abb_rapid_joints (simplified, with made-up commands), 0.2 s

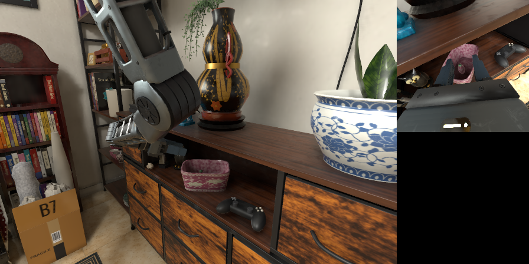R joints 39 28 -131 90 -41 -103 -64, 664 167 182, 86 -36 -36, -39 -92 -1, 45. Torso joints 442. Camera 235 -404 450, 65 71 -27, 74 -67 -1
MoveAbsJ [38.7,27.7,-131.2,89.8,-41.2,-102.8,-64.2], v10, fine, tool0;
g_MoveTo 44.7;
Set_torso [441.7];

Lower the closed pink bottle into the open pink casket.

MoveAbsJ [39.1,28.0,-131.7,90.9,-40.6,-103.2,-64.4], v30, fine, tool0;
